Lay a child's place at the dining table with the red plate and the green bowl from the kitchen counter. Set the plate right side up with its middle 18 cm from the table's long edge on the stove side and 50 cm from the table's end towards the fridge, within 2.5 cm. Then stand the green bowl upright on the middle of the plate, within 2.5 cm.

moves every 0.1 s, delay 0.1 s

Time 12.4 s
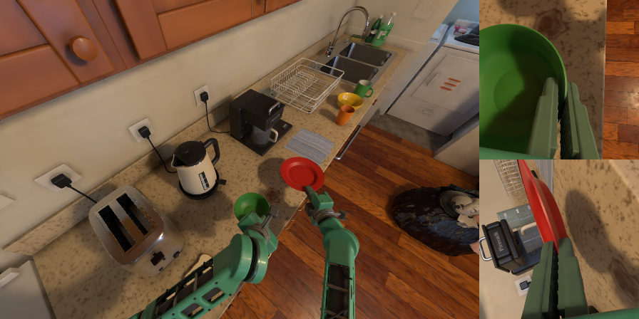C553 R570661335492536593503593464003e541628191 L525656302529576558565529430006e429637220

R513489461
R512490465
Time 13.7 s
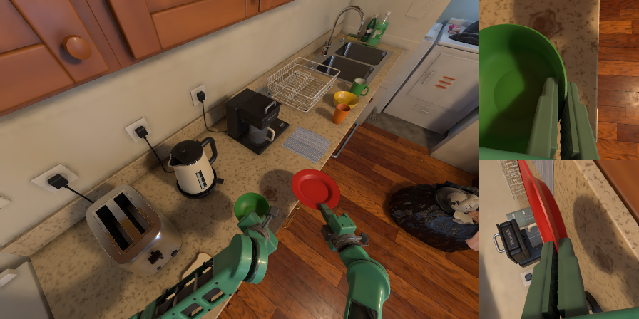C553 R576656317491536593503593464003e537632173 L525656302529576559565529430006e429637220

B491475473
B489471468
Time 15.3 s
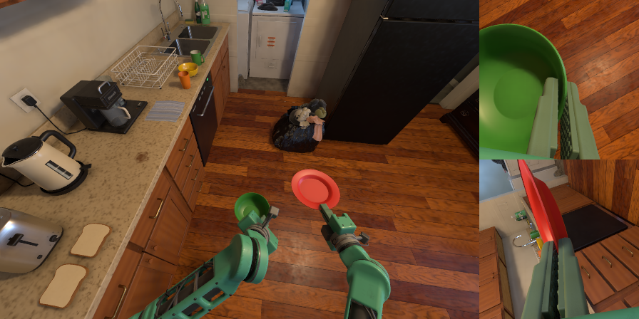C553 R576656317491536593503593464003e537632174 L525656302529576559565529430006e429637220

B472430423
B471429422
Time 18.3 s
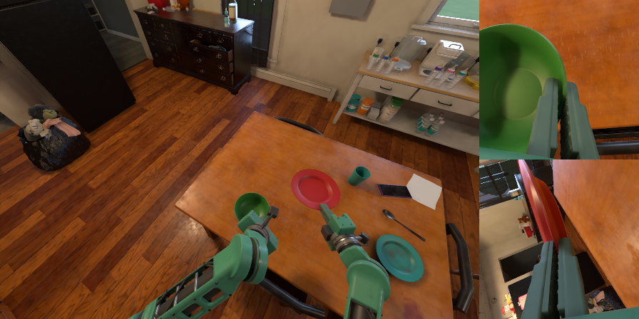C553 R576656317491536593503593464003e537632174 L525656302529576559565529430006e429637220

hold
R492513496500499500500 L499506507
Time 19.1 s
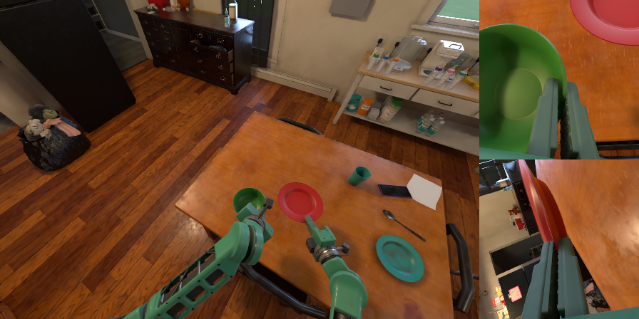C553 R566673311486538592506593463003e533635169 L524663311528576559566529431006e431637222

R474549486499495500500 L496521525500499500500
R479550489499496500500 L496521526500499499500
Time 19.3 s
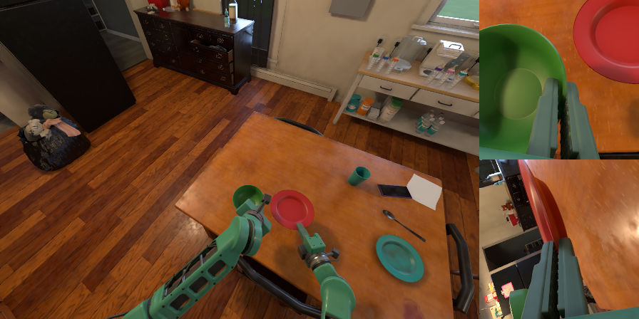C553 R559685307482539590508592462003e532637167 L523669318527576559567530432006e432637223

R485549492499497500500 L496520527500498499500
R491542495 L496520525
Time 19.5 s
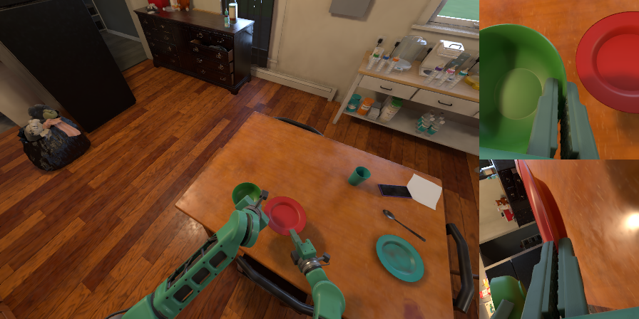C553 R554696305479540589509592461003e532638167 L522673324527576559567529432006e434638225

R496535497 L497518524501499500500
R499526499 L497516520501499500500
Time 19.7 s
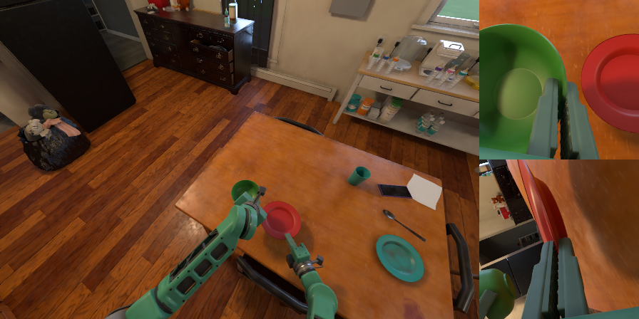C553 R552706303478540589510592461003e532639169 L521677329527576560568529433006e435638227

R500519499 L497513517500499500500
R500514500 L497512514500499500500
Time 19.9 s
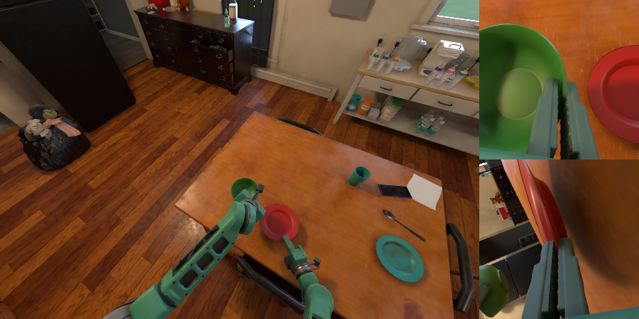C553 R551711303478540589510592461003e533639171 L520681334526575560569529434006e437638229

R500511500 L498510512
R500506500 L499506508
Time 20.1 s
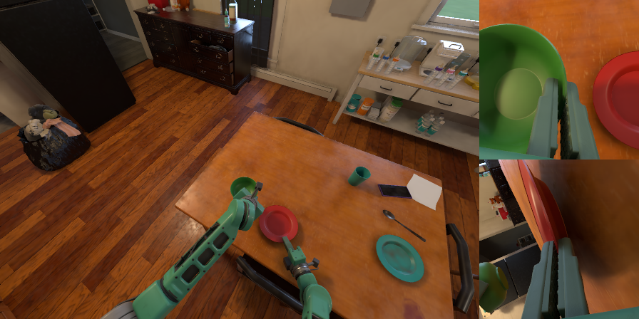C553 R551714303478540589510591461003e534639173 L520683336526576560569529434006e438638230

hold
hold
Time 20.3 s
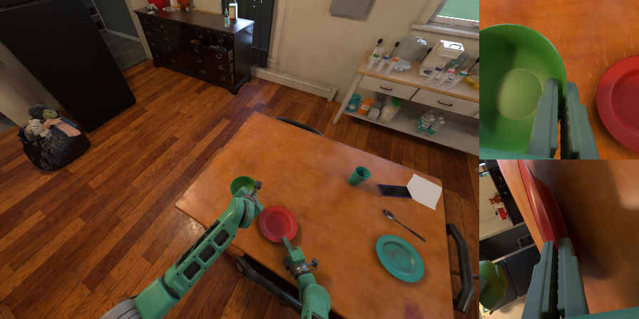C553 R551716303478540589510591461003e534639174 L519685339526575561570529434006e438637231

hold
R500500500500500500536
hold
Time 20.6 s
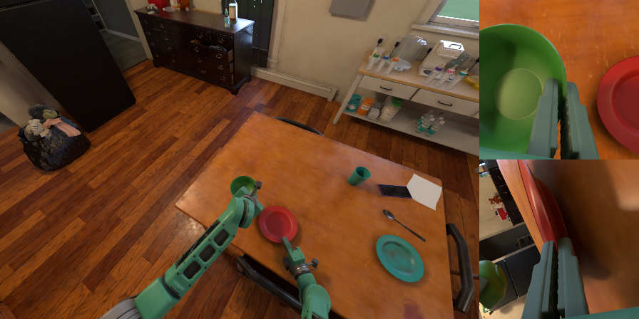C553 R551716303478541589510591461003e534639174 L519685339526575561570529434006e438637231

hold
hold
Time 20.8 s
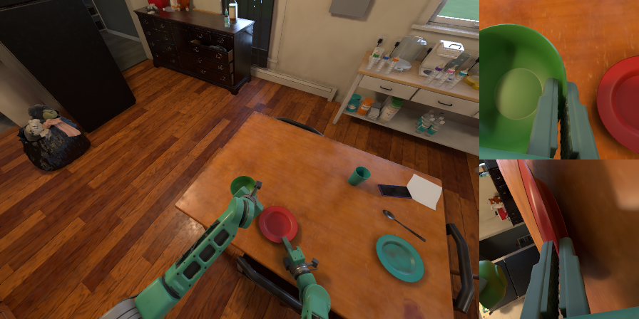C553 R551716303478541589510591461008e534639174 L519685339526575561570529434006e438637231

hold
hold
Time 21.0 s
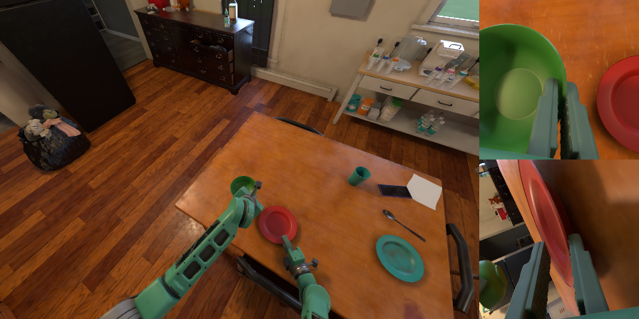C553 R551716303478541589510591461025e534639174 L519685339526575561570529434006e438637231

hold
hold
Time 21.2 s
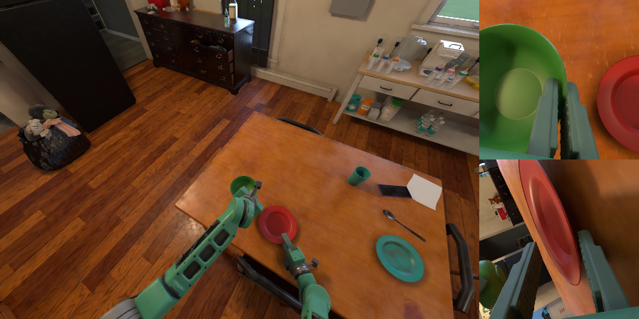C553 R551716303478540589510591461041e534639174 L519685339526575561570529434006e438637231

R501501494 L506502495500501500500
R504500483 L518506486500503500500
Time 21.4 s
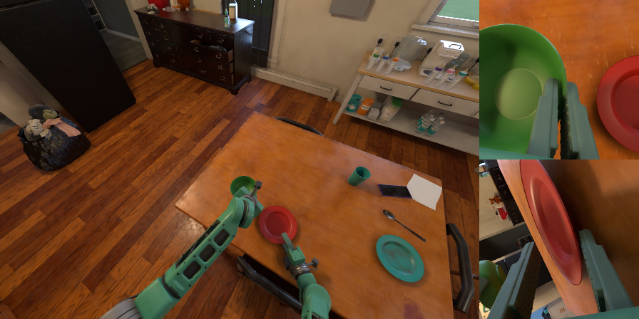C553 R551716303478540589510591461042e534639173 L520685339526575561569529434006e438637231

R507492474 L530510477500505500500
R508479472 L538512472500506500500
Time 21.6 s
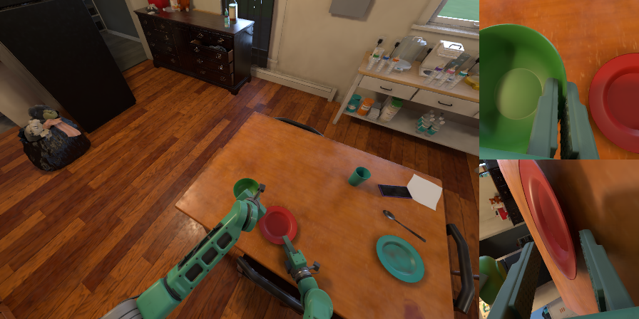C553 R552716299478541589510591461042e534639171 L524687335527575560568529432006e439637231

R515469480500501500500 L540512471500507500500
R527468490500504500500 L541513471500507500500
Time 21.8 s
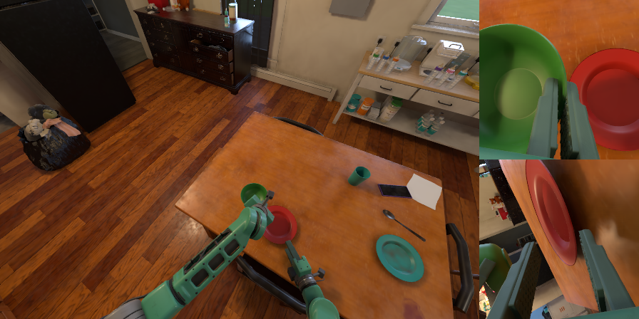C553 R554710293478541589510591460042e531640164 L533689329530575559564529429006e441637231

R539470499500506500500 L542514470500507500500
R545475503500507500500 L542513470500507500500
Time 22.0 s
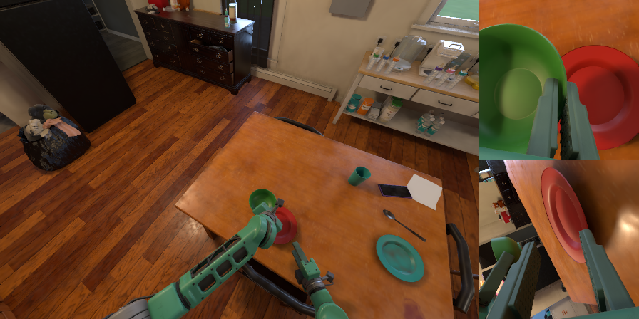C553 R561704291482541589508591460042e529639160 L541693323533575557561529426006e443637232

R548478505500507500500 L539515471500507500500
R546481505500507500500 L534518475500507500500
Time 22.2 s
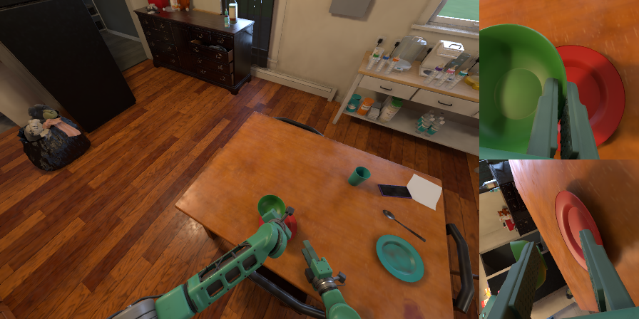C553 R571699292486541590506591460042e530639161 L550695316535575555557530423006e447636232

R541483505500507500500 L525521482500505500500
R535485504500506500500 L513523490
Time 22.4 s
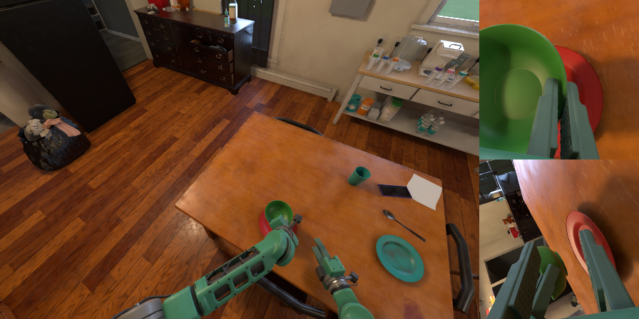C553 R580695293491541591504591459042e532638164 L557699312538575554553530421006e450636232

R525489503500504500500 L504519496
R512496501 L500510499
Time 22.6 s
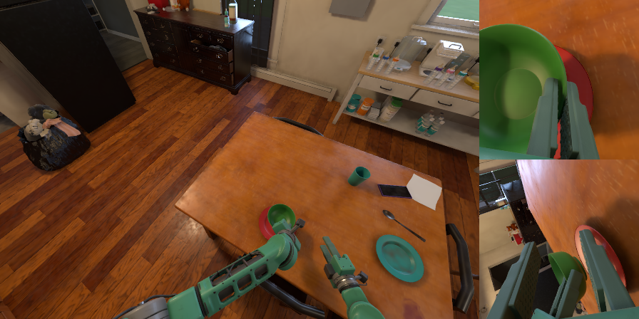C553 R587692294494541591502591459042e534638166 L559704310538575553553530420006e453635233

R503499500500501500500
hold
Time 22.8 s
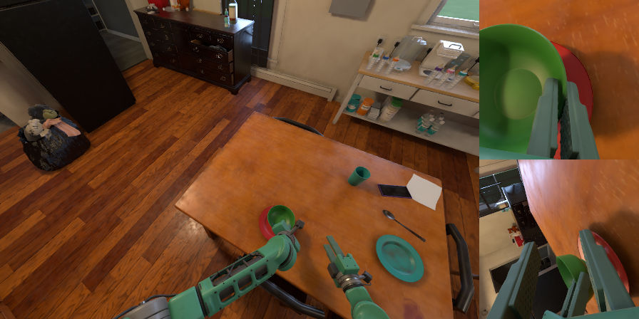C553 R589691294495541591502591459042e535638167 L559706310539575553553530420006e454635233

R499500500
hold
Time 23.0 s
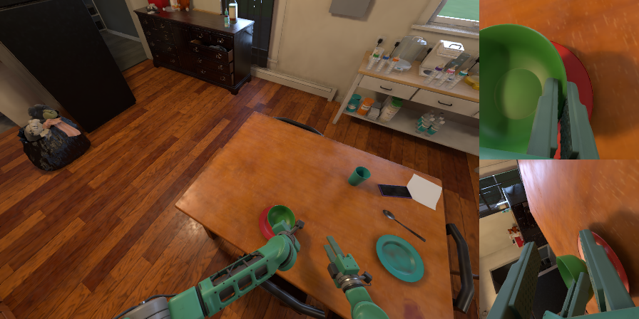C553 R589691294495541591502591459042e535638166 L559706310539575553553530420006e454635233

hold
R499500501 L500500501
hold
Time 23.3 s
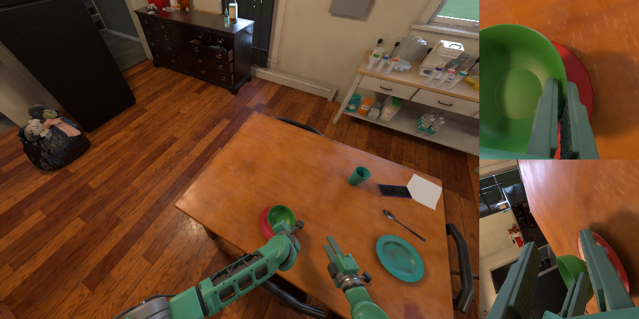C553 R589691294495541591502591459042e534638166 L559706310538575553553530420006e453635233

hold
hold
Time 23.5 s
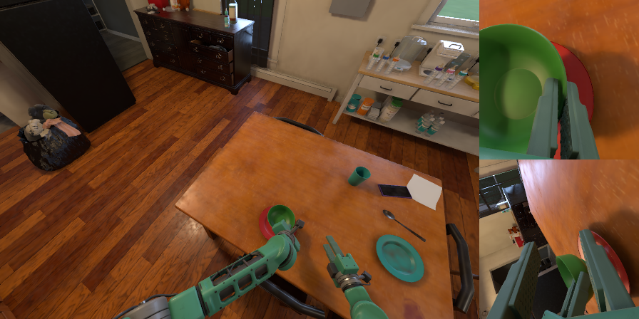C553 R588691294495541591502591459042e534638166 L559706310538575553553530420006e454635233

L499508500
L499517500
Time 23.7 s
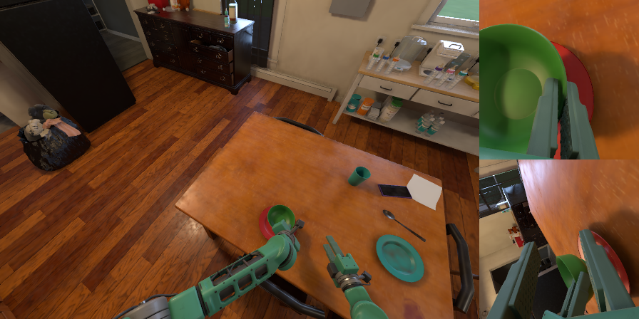C553 R588691294495541591502591459042e534638166 L559706310538575553553530420006e454635233

L499521500
L500517501
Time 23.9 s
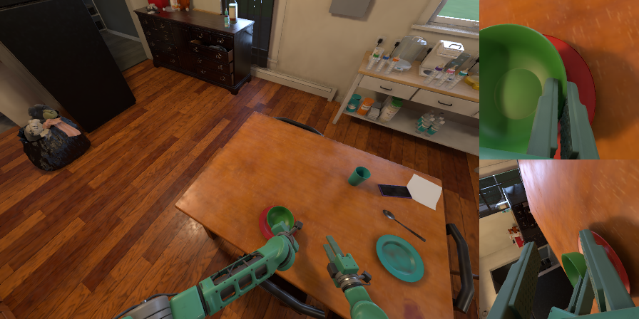C553 R588691294495541591502591459042e534638166 L559710310538575553553530420006e454635234

L500514501
L499511500
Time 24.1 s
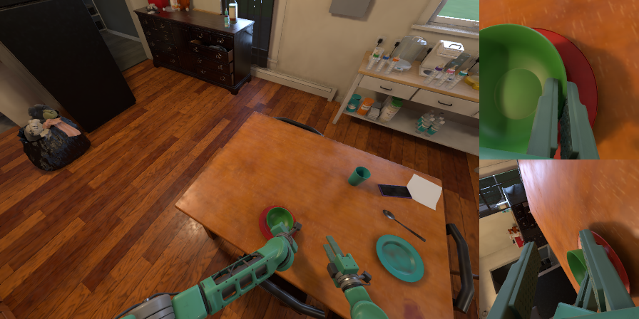C553 R589691294495541591502591459042e534638166 L559714310538575553553530420006e456634234

L499509500
L499507500
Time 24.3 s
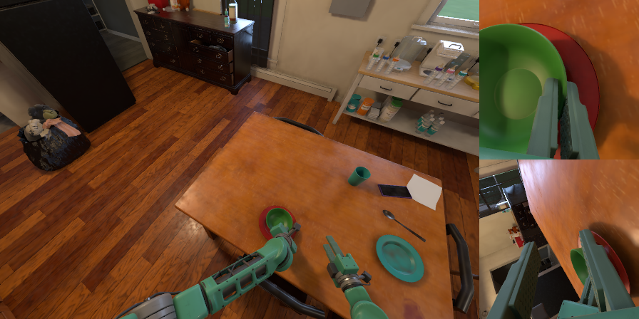C553 R589691294495541591502591459042e534638166 L559716310538575553553530420006e456634235

L500504500
hold
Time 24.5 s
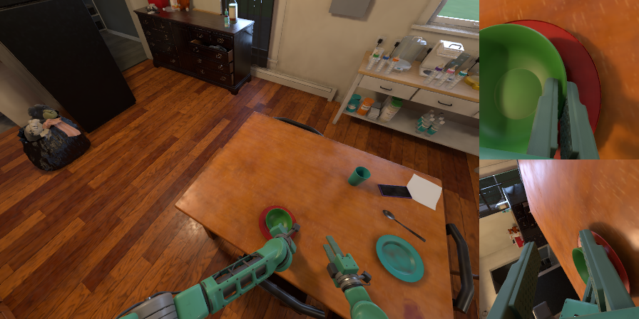C553 R589691294495541591502591459042e534638166 L558717310538575553553530420006e457634235

hold
hold
L500500500499500500514
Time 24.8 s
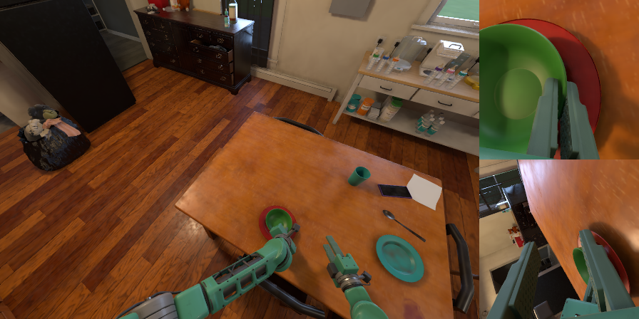C553 R589691294495541591502591459042e534638166 L558718310538575553553530420006e457634235

hold
hold
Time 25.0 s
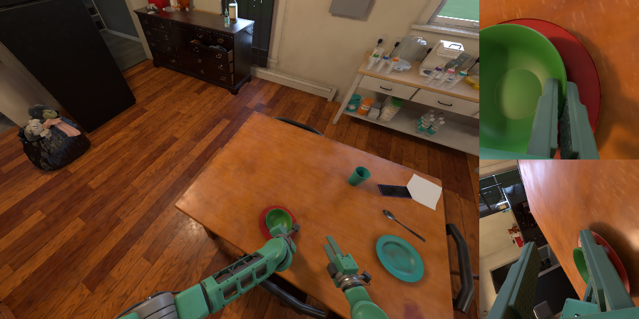C553 R589691294495541591502591459042e534638166 L559718310538576553553529420006e457634235

hold
hold
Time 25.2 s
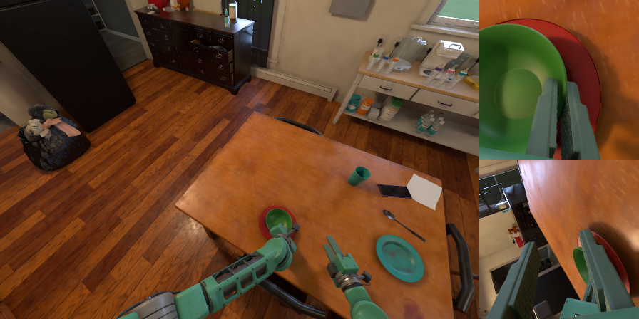C553 R589691294495541591502591459042e534638166 L558718310538576553553529420010e457634235

hold
hold
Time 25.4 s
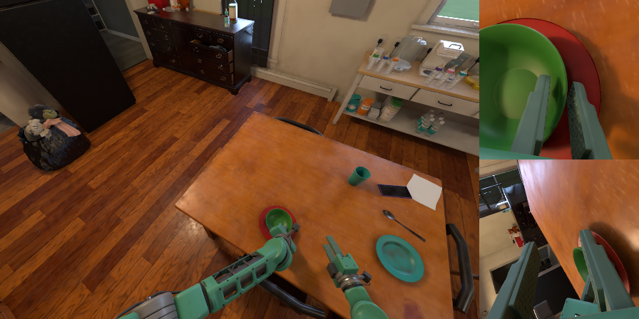C553 R589691294495541591502591459042e534638166 L558718310538576553553529420020e457634235

hold
L498496497
L494487492
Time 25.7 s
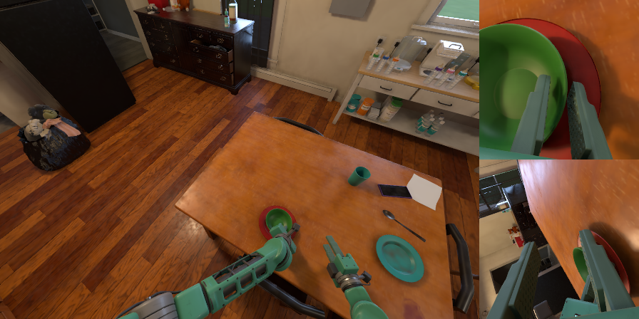C553 R589691294495541591502591459042e534638166 L558718310538576553553529420020e457634235

L489479486
L486472482
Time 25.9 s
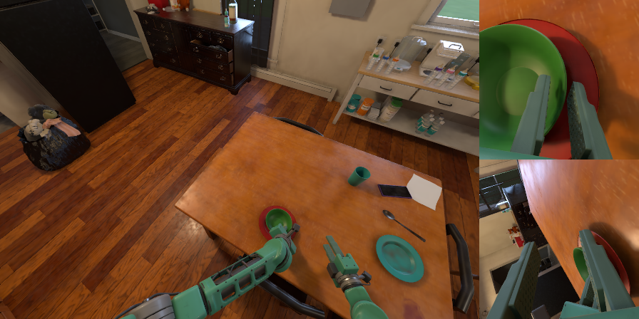C553 R589691294495541591502591459042e534638166 L558716309538576553553529420020e454635234

L486467481
L488464482
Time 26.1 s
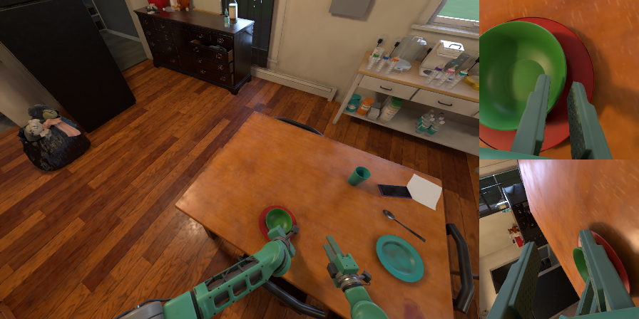C553 R588691294495541591502591459042e534638166 L554709305538576553553529420020e449637230

L489466485
L491470487
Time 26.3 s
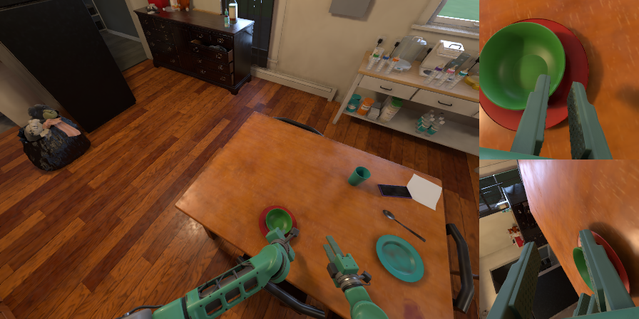C553 R588691294495541591502591459042e535638166 L552704302539576553553529420020e443638227

L494479491
hold
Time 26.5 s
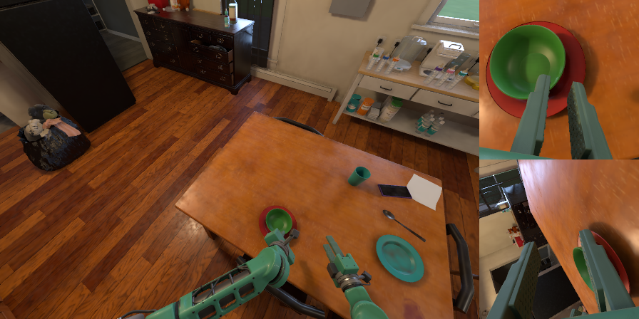C553 R588691294495541591502591459042e535638166 L550695298539576553553529420020e440638225

L499498500
hold
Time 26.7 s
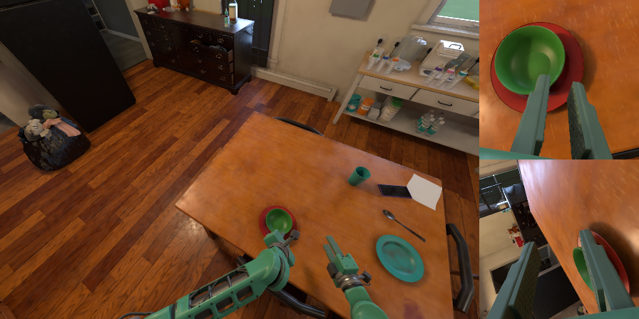C553 R588691294495541591502591459042e534638166 L549693297539576553553529420020e439638225

hold
hold
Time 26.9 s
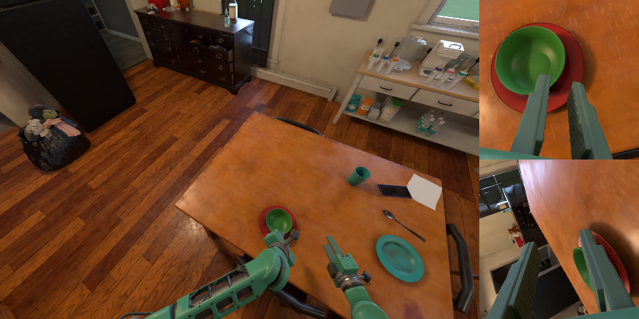C553 R589691294495541591502591459042e534638166 L549693297539576553553529420020e439638225

hold
hold
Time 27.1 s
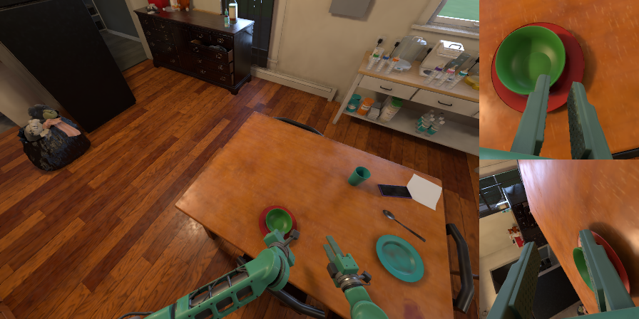C553 R588691294495541591502591459042e534638166 L549693297538576553553529420020e439638225

hold
hold
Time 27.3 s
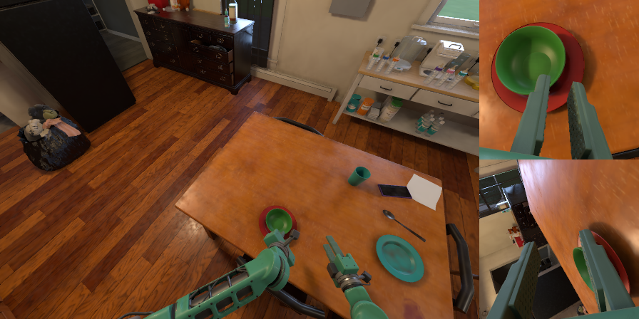C553 R589691294495541591502591459042e534638166 L549693297538576553553529420020e439638225

hold
hold
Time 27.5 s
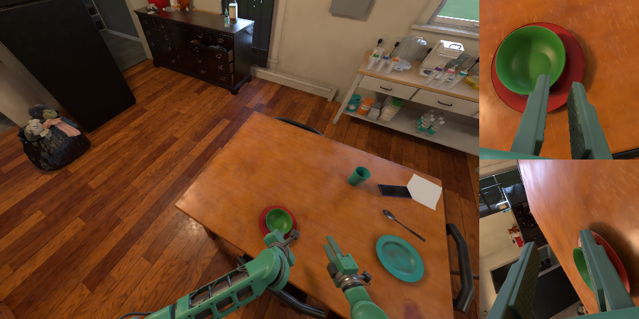C553 R589691294495541591502591459042e534638166 L549693297538576553553529420020e439638225

done
